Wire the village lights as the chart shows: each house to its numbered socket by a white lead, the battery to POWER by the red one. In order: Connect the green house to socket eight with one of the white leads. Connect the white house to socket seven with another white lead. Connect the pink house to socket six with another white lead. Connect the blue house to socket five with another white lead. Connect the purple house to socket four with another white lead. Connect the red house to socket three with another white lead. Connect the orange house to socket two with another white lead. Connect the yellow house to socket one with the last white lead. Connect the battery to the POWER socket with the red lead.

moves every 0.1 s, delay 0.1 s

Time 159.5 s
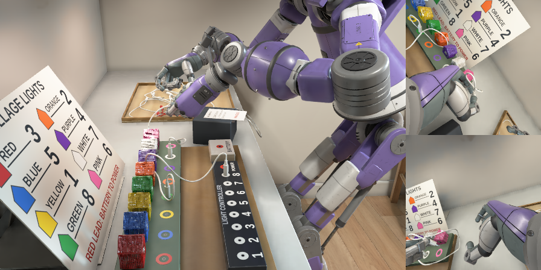C524 R478580520489565425403509522035t515512610i515581612m506544574r490541566e544581607 L483579483450541576553445565001t518466607i519445609m507455563r490457555e571545414

R487505552516508483500 L530501454501507506500
R490504536512507488500 L521501470499504504500
R492503525509506492500 L514501479499502503500
R494503519508506494500 L512501483499500502500
R495502519507506495500 L512500483498500502500
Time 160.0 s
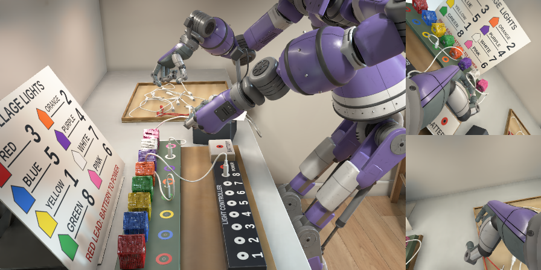C524 R473582541498581441411525537035t515512610i515581612m506544574r490541566e537571616 L495580465453537580563450560001t518466607i519445609m507455563r490457555e589517407

R495502519507506495500 L511500484498500503500
R494503522508507495500 L512500481498500503500
R492504530511511493500 L519501472494499504500
R489505541514516491500 L526501463490497504500
R488506548517520490500e488484502 L532500457485496505500e551498511
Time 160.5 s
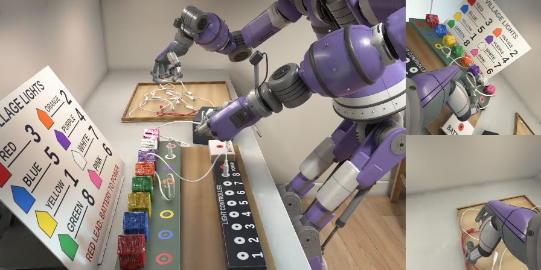C524 R470584554499589455420527554035t515512610i515581612m506544574r490541566e534567617 L503580454450540577565458564001t518466607i519445609m507455563r490457555e599513408

R487507553518524491500e487484501 L535500452480495504500e555500516
R487507553518526492500e488485500 L535499452476495502500e550498519
R487509552518528493500e484474506 L534500452472495499500e540491519
R486508551517529495500e481460512 L524508461472496498500e523497512
R486508552516530496500e481456510 L508522473477497498500e503513501
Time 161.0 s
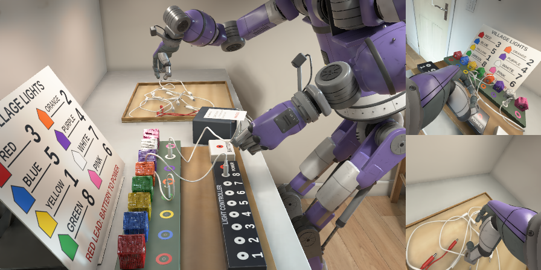C524 R463589585500599487462512592035t515512610i515581612m506544574r490541566e525554619 L521582426443567547559494580001t518466607i519445609m507455563r490457555e627511417

R490516542512525498500e488472503 L488527489485498499500
R496530526508516499500e497496498 L470523502
R501530511 L471513508
R501516504501502500500 L485505505
hold
